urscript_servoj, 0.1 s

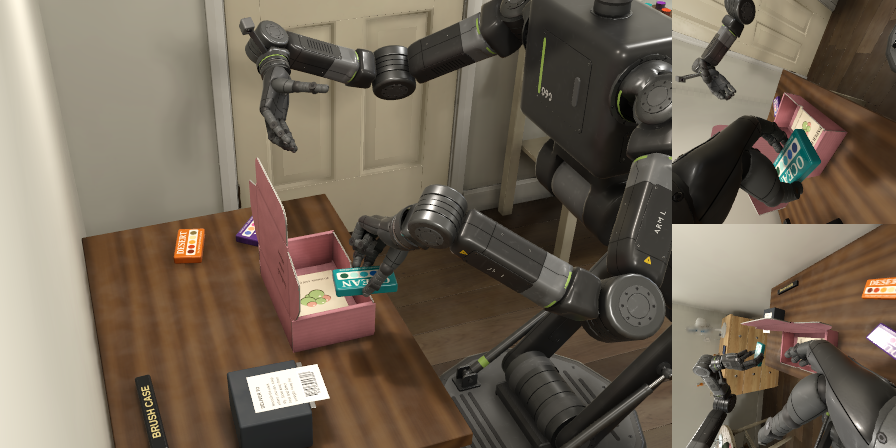R joints 49 35 -17 74 106 -93 55, 502 -180 1057, -49 87 -3, 70 37 -61, 96, tips 15 -14 123, 21 107 123, 4 107 124, -12 108 121, -28 102 103. L joints 41 36 -27 101 77 -79 -76, 506 159 933, 49 -10 -87, 21 98 0, 50, tips 16 -11 124, 24 -76 125, 7 -76 125, -10 -43 56, -22 -42 51. Torso joints 300. Base. Camera 896 1161 1772, -26 -78 -57, -95 32 0
servoj([0.8514, 0.6055, -0.2990, 1.2983, 1.8541, -1.6285, 0.9635]) # right
rq_move(0) # right
set_thumb([0.015, -0.014, 0.123]) # right
set_index([0.021, 0.107, 0.123]) # right
set_middle([0.004, 0.107, 0.124]) # right
set_ring([-0.012, 0.108, 0.121]) # right
set_little([-0.028, 0.102, 0.103]) # right
servoj([0.7115, 0.6358, -0.4672, 1.7642, 1.3516, -1.3740, -1.3312]) # left
rq_move(123) # left
set_thumb([0.016, -0.011, 0.124]) # left
set_index([0.024, -0.076, 0.125]) # left
set_middle([0.007, -0.076, 0.125]) # left
set_ring([-0.010, -0.043, 0.056]) # left
set_little([-0.022, -0.042, 0.051]) # left
set_torso([0.300])
set_base([0.000, 0.000, 0.0000])

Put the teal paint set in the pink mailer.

servoj([0.8517, 0.6052, -0.2992, 1.2973, 1.8539, -1.6285, 0.9632]) # right
set_thumb([0.015, -0.013, 0.122]) # right
set_little([-0.028, 0.104, 0.102]) # right
servoj([0.6933, 0.5756, -0.5319, 1.8730, 1.1989, -1.3329, -1.1330]) # left
rq_move(163) # left
set_thumb([0.017, -0.031, 0.121]) # left
set_index([0.023, -0.065, 0.123]) # left
set_middle([0.006, -0.067, 0.123]) # left
set_little([-0.021, -0.041, 0.051]) # left
set_base([0.000, 0.000, -0.0001])
